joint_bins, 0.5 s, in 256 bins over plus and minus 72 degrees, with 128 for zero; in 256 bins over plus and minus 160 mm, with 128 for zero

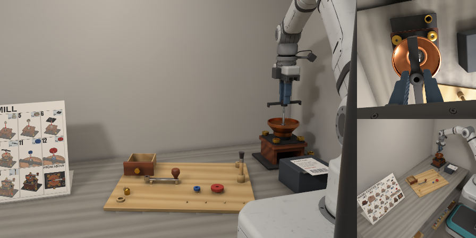R joints 18 43 74 0 62 78, 676 -196 229, 0 0 -100, -100 10 0, 21. Torso joints 512. Base. Camera -391 449 488, 94 -23 -26, -25 -97 -3

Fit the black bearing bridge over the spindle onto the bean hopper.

128 132 131 128 122 128 29 128 128 128 128
